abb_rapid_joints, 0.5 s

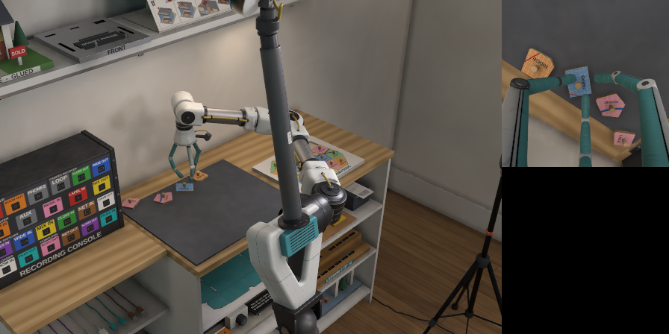R joints 113 35 -83 92 99 -103 -38, 677 -156 77, 0 0 -100, -12 99 0, 33, tips 0 -23 199, 20 11 199, -20 11 199. Torso joints 197. Base. Camera -839 1088 1332, 59 -61 -53, -72 -69 0
MoveAbsJ [112.6,34.7,-83.3,91.7,99.2,-102.9,-38.5], vmax, fine, tool0;
g_MoveTo 33.3;
Set_thumb [0.0,-23.3,199.2];
Set_index [20.2,11.4,199.2];
Set_middle [-19.7,11.5,198.9];
Set_torso [196.9];
Set_base [0.0,0.0,0.0];

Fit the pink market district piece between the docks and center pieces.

MoveAbsJ [112.0,21.7,-84.4,81.5,97.8,-100.6,-36.0], vmax, fine, tool0;
g_MoveTo 33.5;
Set_thumb [0.0,-22.5,199.1];
Set_index [19.7,11.3,199.2];
Set_middle [-19.8,11.7,198.9];
Set_base [0.0,0.1,0.0];
